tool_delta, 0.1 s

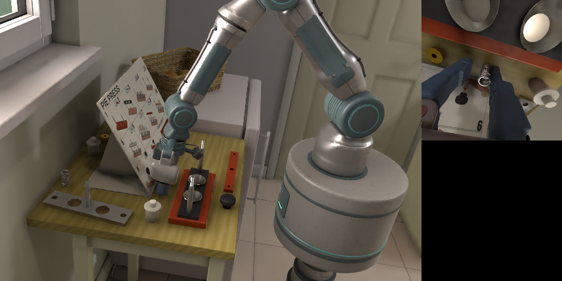R -58 686 956, -13 99 1, -11 0 -99, 39. Base. Camera 710, 5 47 88, 99 -11 0

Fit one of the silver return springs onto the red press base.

R500500500500500500476 B500500500
